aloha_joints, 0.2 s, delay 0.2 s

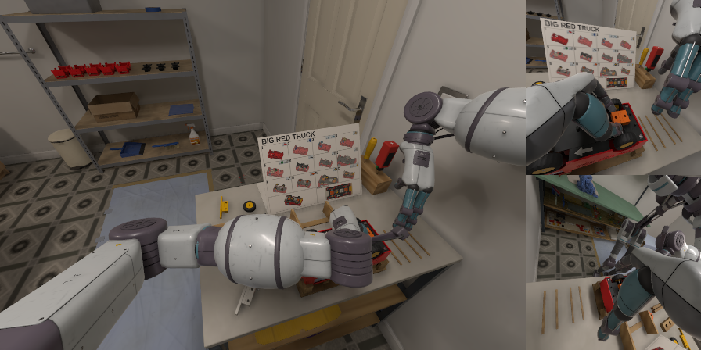R joints 118 59 -106 91 122 -102 -128, 607 -387 206, 0 1 -100, -93 36 0, 119, tips 18 -19 150, 31 140 150, 6 144 153. L joints 76 13 -86 118 7 -87 126, 550 -269 135, 18 -61 -77, -96 -28 0, 15, tips 22 -32 153, 23 -81 155, 9 -55 82. Torso joints 489. Base. Camera 195 2 662, 76 2 -66, 2 -100 0
[1.333, 0.223, -1.498, 2.061, 0.125, -1.523, 2.206, 0.13, 0.022, -0.032, 0.153, 0.023, -0.081, 0.155, 0.009, -0.055, 0.082, 2.053, 1.027, -1.855, 1.583, 2.132, -1.773, -2.229, 1.00, 0.018, -0.019, 0.150, 0.031, 0.140, 0.150, 0.006, 0.144, 0.153, 0.489, 0.000, 0.000, 0.000]

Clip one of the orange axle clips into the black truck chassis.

[1.323, 0.225, -1.504, 2.052, 0.112, -1.512, 2.207, 0.00, 0.022, -0.037, 0.152, 0.023, -0.076, 0.154, 0.009, -0.055, 0.082, 2.053, 1.027, -1.855, 1.583, 2.132, -1.773, -2.229, 1.00, 0.018, -0.019, 0.150, 0.031, 0.141, 0.149, 0.006, 0.143, 0.153, 0.489, 0.000, 0.000, 0.000]
